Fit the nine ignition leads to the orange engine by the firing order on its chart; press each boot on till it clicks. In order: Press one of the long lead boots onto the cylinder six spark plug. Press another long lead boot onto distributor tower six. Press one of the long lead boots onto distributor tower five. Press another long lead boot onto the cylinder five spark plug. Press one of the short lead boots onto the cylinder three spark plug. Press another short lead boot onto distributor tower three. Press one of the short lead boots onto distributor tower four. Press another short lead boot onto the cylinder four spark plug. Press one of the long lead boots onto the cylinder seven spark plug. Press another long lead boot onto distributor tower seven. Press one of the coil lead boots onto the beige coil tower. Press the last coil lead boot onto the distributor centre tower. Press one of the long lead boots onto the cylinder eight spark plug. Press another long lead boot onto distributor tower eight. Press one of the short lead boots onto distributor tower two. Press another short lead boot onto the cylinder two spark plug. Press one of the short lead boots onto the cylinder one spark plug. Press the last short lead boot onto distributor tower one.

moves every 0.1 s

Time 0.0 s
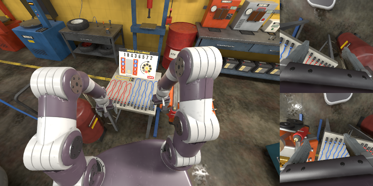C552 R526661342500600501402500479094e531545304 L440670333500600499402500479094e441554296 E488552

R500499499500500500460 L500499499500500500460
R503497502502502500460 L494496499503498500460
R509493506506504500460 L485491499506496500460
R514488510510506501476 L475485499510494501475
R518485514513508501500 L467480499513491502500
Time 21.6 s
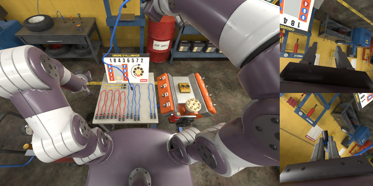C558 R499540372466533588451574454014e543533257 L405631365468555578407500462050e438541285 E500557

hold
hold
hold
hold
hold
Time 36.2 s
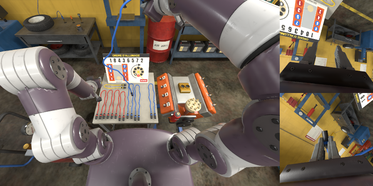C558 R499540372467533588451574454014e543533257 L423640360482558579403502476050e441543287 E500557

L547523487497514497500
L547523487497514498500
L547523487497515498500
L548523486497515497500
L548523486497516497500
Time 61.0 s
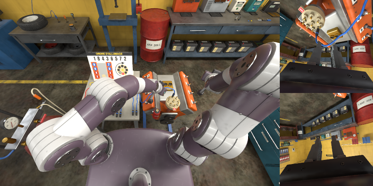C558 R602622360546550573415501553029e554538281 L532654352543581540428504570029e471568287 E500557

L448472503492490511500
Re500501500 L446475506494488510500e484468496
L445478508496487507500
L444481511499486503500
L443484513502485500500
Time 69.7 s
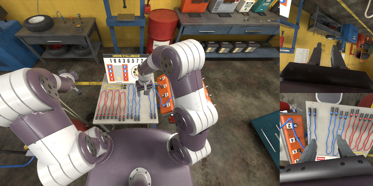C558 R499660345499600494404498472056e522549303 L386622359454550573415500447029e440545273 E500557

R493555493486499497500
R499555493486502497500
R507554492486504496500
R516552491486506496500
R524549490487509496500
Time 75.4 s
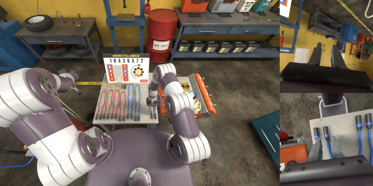C558 R520712336501590456400500497027e525596336 L386622358454550573415500447029e440545273 E500557

R501522488
R501519489501500500500
R501515492
R501513493
R501511494
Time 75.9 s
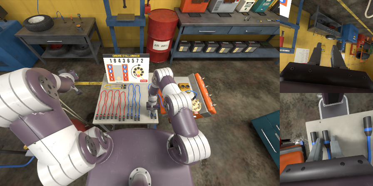C558 R520722331501590457400500497025e524604337 L386622359454550573415500447029e440545273 E500557

R501507495
R501507495500500500475
hold
hold
hold
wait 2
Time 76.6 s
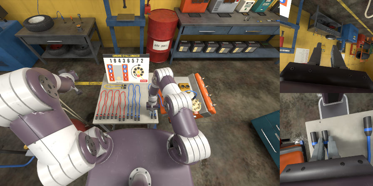C558 R520722332501591458400500497015e524604337 L386622359454550573415500447029e440545273 E500557

R492497496 L506502501500501500521
R482488497 L511505503499503500500
R475477501e490491495 L516508505499504499500e498497509
R473471503e493490493 L519510505499505499500e496495512
R474466505503498502500 L522512506498506499500
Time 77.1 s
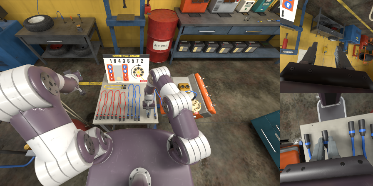C558 R511715331501590457400500497015e518599333 L392626361458552575413500451050e439545276 E500557

R476463508506496504500 L523513506498507499500
R482459514508493506500 L522512506499506499500
R487456518511490508500 L520509505499505499500
R489455520513489508500 L516507504499504500500
R490455519513489508500 L512505502499503500500
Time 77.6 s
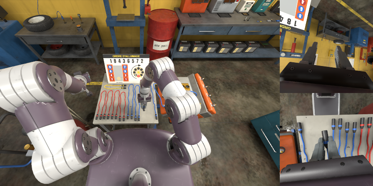C558 R501694339496596474402491482015e516577324 L402633364466554577408500460050e439547280 E500557

R490454519513488507500 L506502501
R491453519514488507500 L503500500500501500500
R492453518514489506500
R493452517514489506500 L501499498
R494450516515489505500
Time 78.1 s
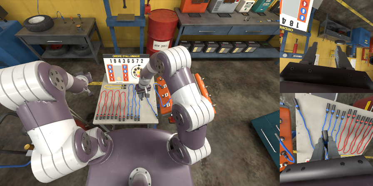C558 R496669350487599497410487459015e521558311 L404633365467555577408500461050e439547281 E500557

R495449515515490504500
R497449513516490504500
R498448512516490504500
R500447511516490503500
R501446509516491502500
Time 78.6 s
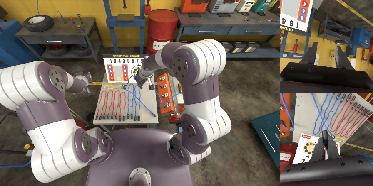C558 R494641357478595523420496440015e528543294 L404633365467555577408500461050e439547281 E500557

R502445509517491501500
R503445508518491501500
R503444508518492501500
R503444508517492500500
R503444508517493499500
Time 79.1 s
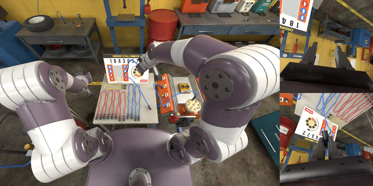C558 R495612362471583547431516430015e536536276 L404633365467555577408500461050e439547281 E500557

R503444508518493499500
R503444508519493498500
R503443508519494497500
R503443508519495497500
R503442508519495497500e504500489 Le495490512
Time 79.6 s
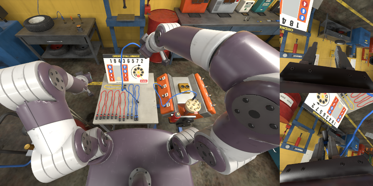C558 R496582366467565569440542432015e541533263 L404633365467555577408500461050e439547281 E500557

R504442507518496497500
R504443507518496497500
R504443507519497496500
R504444506519498496500
R503454504515498497500
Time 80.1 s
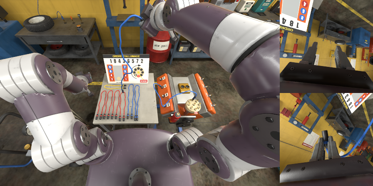C558 R498552370466542585449567447015e543533258 L404634365467555577408500461050e438545284 E500557

R503466503511499498500
R502481502507500499500
hold
hold
hold
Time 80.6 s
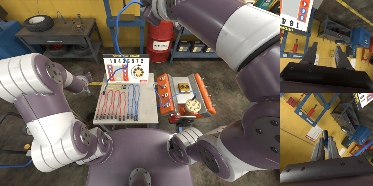C558 R499543371466533588451574454015e543533257 L404634365467555577408500461050e438545284 E500557

hold
hold
hold
L501499499
hold
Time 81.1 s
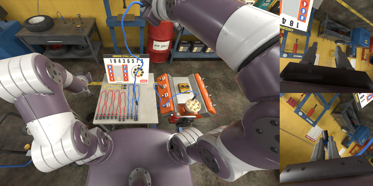C558 R499543371466533588451574454015e543533257 L404633365467555577408500461050e438545284 E500557

hold
hold
hold
hold
hold
